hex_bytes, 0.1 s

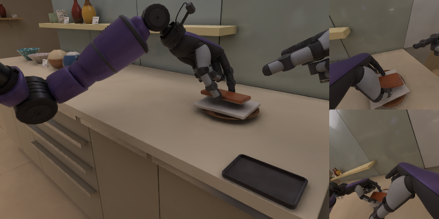R 303 116 600, -72 42 55, 59 -5 81, 121, tips 26 -19 216, 26 180 218, 11 76 130, -18 70 115, -37 68 105. L 202 252 768, 38 84 -39, -68 -3 -73, 40, tips 25 -39 218, 26 -131 219, 11 -79 109, -17 -75 98, -39 -73 89. Camera 334, -1 39 92, 100 2 0

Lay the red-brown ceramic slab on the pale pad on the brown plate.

80080080080080080047F8008008008008008008008008008008008008008008007F07DF85D800800800D96800800800800800800800800800800800800800800800
